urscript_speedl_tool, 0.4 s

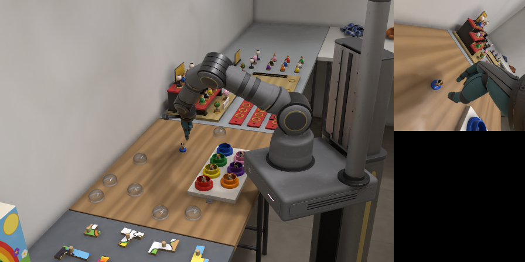R -65 857 1605, 1 100 0, 12 0 99, 19, tips 12 18 104, 13 61 105, 5 37 62. Base. Camera 936, -2 46 89, 100 3 0

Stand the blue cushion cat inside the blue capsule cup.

speedl(in_tool([0.035, 0.016, 0.045, 0.00, -0.01, -0.39]), a=5)
rq_move(197)
set_thumb([0.000, 0.000, 0.000])
set_index([0.000, 0.000, 0.000])
set_middle([0.000, 0.000, 0.000])
set_base([0.000, 0.000, 0.000])
